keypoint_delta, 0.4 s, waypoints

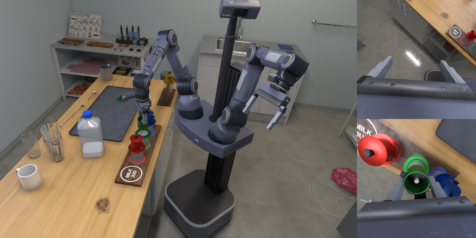R -146 796 1133, 0 100 0, -45 0 89, 56. L 328 522 787, -47 83 -30, -54 0 84, 110. Base. Camera 992, 3 57 82, 100 -6 0

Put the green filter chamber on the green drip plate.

R500520500498500504502500496 L500500500
